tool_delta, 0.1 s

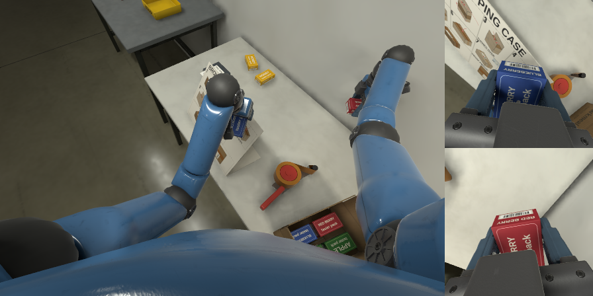R 530 636 533, 0 100 0, 19 0 98, 62. L 58 537 424, 25 88 41, 92 -9 -37, 62. Base. Head 0 61. Camera 1653, 0 88 48, 100 0 0

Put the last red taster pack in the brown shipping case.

R500499499500500500484 L500500499500500500484 B483515473 E501500
